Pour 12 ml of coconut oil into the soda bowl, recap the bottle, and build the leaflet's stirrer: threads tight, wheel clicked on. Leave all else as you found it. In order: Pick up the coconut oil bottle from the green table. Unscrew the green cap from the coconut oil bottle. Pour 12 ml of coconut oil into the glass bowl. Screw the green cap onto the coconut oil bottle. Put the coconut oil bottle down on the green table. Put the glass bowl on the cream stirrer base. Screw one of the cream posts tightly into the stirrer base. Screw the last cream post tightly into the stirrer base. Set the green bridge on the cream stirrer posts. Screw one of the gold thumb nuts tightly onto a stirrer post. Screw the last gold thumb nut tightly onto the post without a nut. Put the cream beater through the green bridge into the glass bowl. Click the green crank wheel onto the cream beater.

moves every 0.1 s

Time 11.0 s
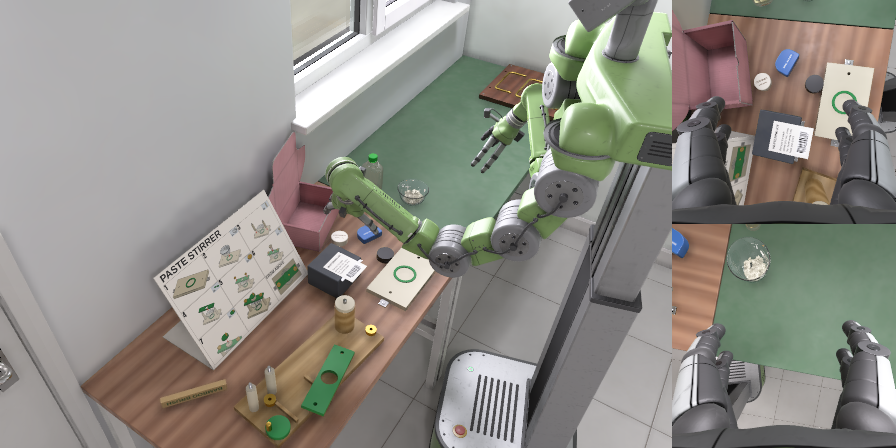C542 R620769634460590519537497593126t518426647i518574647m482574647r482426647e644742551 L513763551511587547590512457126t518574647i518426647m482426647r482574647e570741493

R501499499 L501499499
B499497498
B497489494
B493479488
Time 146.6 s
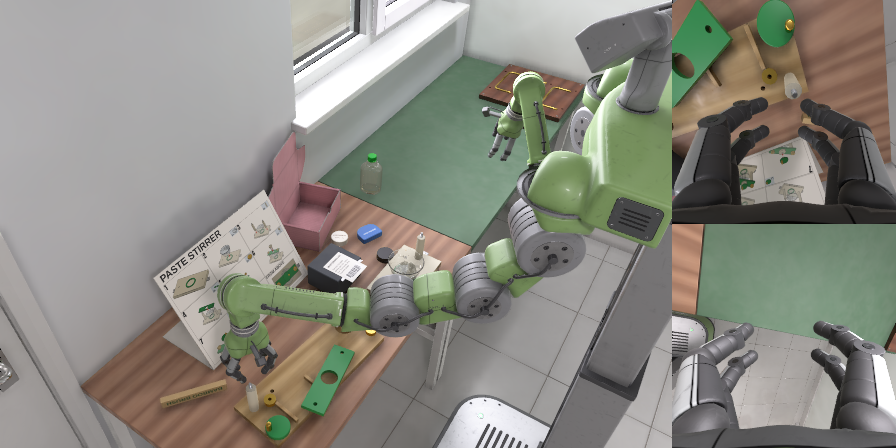C542 R626752620493594534528470591066t519459647i518541647m482541647r482459646e643739538 L451785441499600501413500450035t518525646i518474647m482475646r482526647e529723436

L494500492500492499500
L498499497
L499499499499499500500
hold
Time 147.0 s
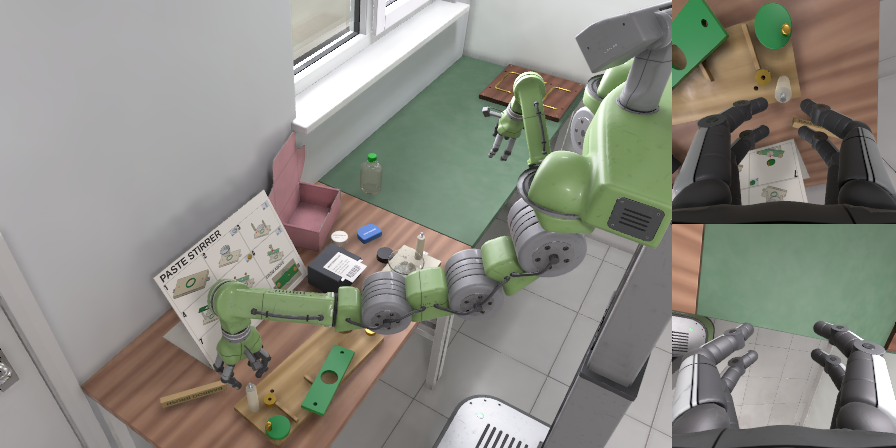C542 R626752620493594534528470591066t519459647i518541647m482541647r482459646e643739538 L449785439501600500417501444035t518525646i518474647m482475646r482526647e526720435

L501499500500500500500
L501499500
hold
hold
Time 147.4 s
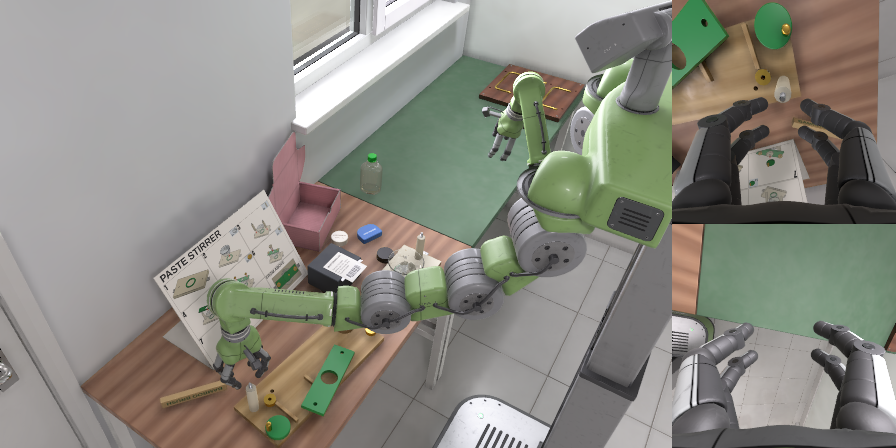C542 R626752620493594534528470591066t519459647i518541647m482541647r482459646e643739538 L449785439501600500417501444035t518525646i518474647m482475646r482526647e526720436

hold
L502499500
L502499501
L502499501
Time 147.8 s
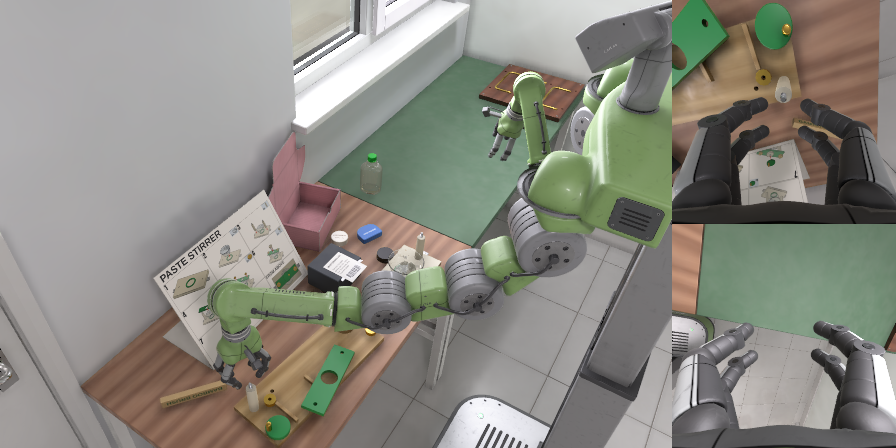C542 R626752620493594534528470591066t519459647i518541647m482541647r482459646e643739538 L449785439501600500417501444035t518525646i518474647m482475646r482526647e526720436

hold
hold
hold
L502503500
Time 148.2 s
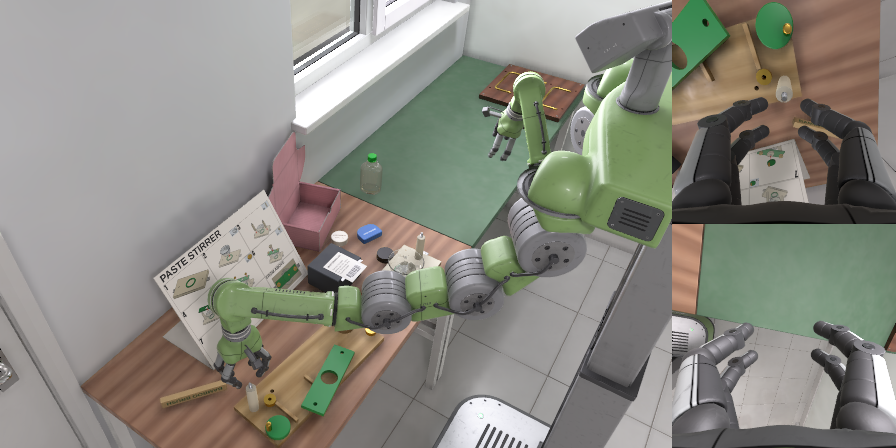C542 R626752620493594534528470591066t519459647i518541647m482541647r482459646e643739538 L449785440501600500417501444035t518525646i518474647m482475646r482526647e526720436

L502507500500500501500
L502512500
L502516499
L502517499
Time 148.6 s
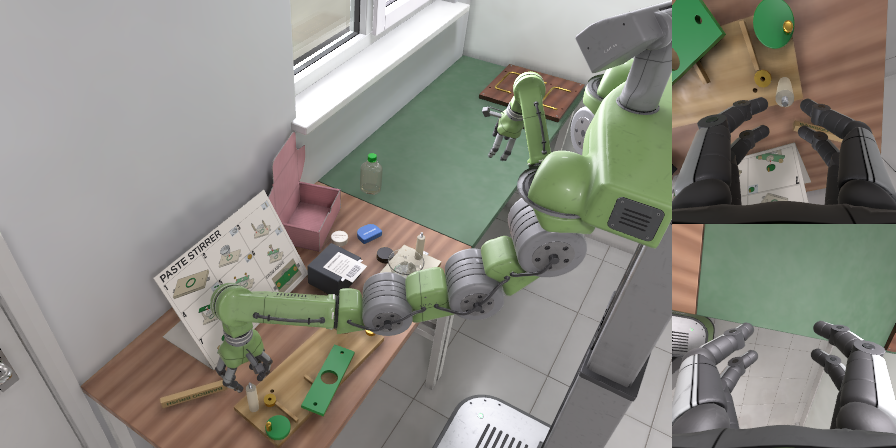C542 R626752620493594534528470591066t519459647i518541647m482541647r482459646e643739538 L450789440500600500417500444035t518525646i518474647m482475646r482526647e527722436

L502515499
L501510500
L500505500
L501502500
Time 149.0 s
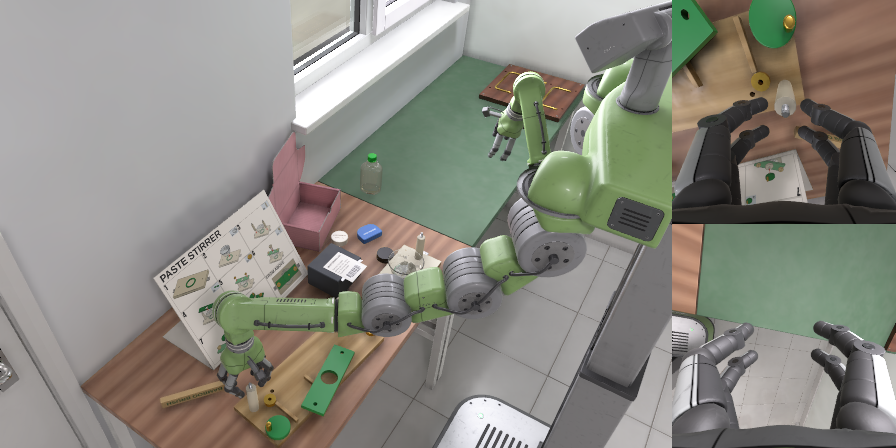C542 R626752620493594534528470591066t519459647i518541647m482541647r482459646e643739538 L450795440500600500417500444035t518525646i518474647m482475646r482526647e526722436

hold
hold
Lt500498500i500503500m500502500r500497500
Lt500492500i500509500m500508500r500492500
